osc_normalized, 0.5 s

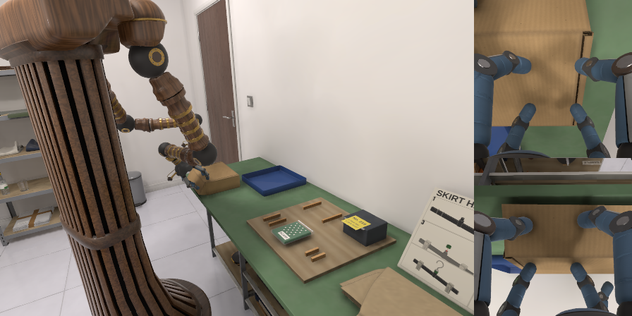R 515 107 73, 53 -25 -81, 82 39 42, 90, tips 0 -52 178, 61 -1 181, -2 57 179, -57 3 180. L 668 222 123, 5 -4 -100, -29 95 -5, 90, tips 0 55 178, 55 0 178, 0 -54 179, -55 0 179. Base. Camera -478 -1097 710, 71 63 -32, 64 -76 -8

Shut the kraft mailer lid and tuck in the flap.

[0.002, -0.003, -0.015, -0.077, -0.146, 0.008, 0.32, 0.000, 0.047, -0.009, -0.081, 0.002, -0.021, -0.003, -0.066, -0.016, 0.061, 0.000, -0.015, 0.035, -0.033, -0.173, 0.043, 0.063, 0.062, 0.08, 0.000, 0.000, 0.000, 0.000, 0.000, 0.000, 0.000, 0.000, 0.000, 0.000, 0.000, 0.000, 0.000, 0.000, 0.000]
